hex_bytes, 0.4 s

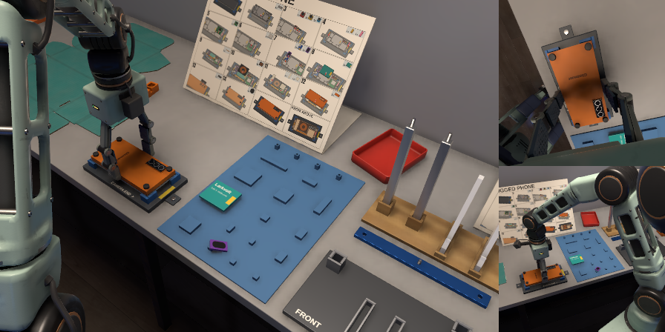R -231 621 683, 0 100 0, 61 0 79, 77. Base. Camera 671, 1 68 73, 100 -1 0

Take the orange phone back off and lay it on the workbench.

8008007F3800800800857800800800
